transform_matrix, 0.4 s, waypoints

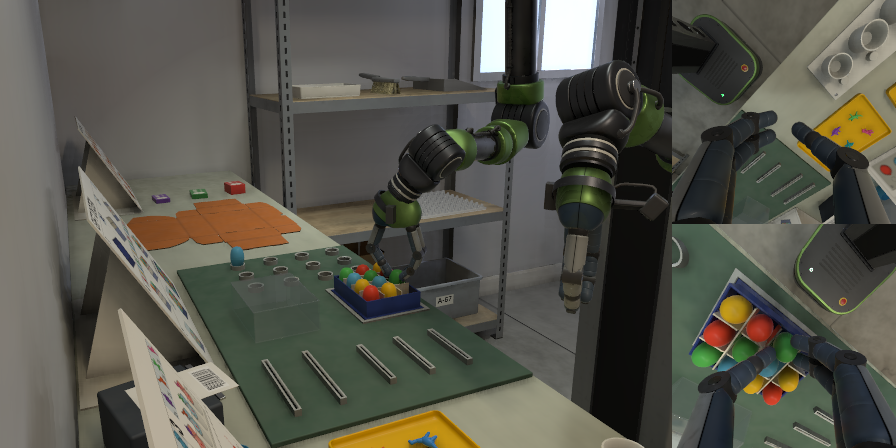R 380 -144 869, 0 0 -100, -70 71 0, 16, tips 0 -17 145, 12 16 146, -12 16 147. L 378 290 981, 0 0 -100, 77 64 0, 16, tips 0 17 146, 12 -16 146, -12 -16 146. Base. Camera 905 803 1266, -38 -88 -27, -92 40 -2
right matrix: -0.712 -0.702 -0.001 0.380 -0.702 0.712 0.001 -0.144 0.000 0.002 -1.000 0.869; gripper: 0.016; thumb: 0.000 -0.017 0.145; index: 0.012 0.016 0.146; middle: -0.012 0.016 0.147
left matrix: -0.640 0.768 0.001 0.378 0.768 0.640 -0.005 0.290 -0.004 -0.003 -1.000 0.981; gripper: 0.016; thumb: 0.000 0.017 0.146; index: 0.012 -0.016 0.146; middle: -0.012 -0.016 0.146
base: 0.000 0.000 0.000

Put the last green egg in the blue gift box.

right matrix: -0.712 -0.702 0.000 0.380 -0.702 0.712 0.002 -0.145 -0.001 0.002 -1.000 0.865; gripper: 0.001; thumb: 0.000 -0.010 0.142; index: 0.012 0.010 0.144; middle: -0.012 0.009 0.145
left matrix: -0.640 0.768 0.000 0.378 0.768 0.640 -0.005 0.290 -0.004 -0.003 -1.000 0.981; gripper: 0.015
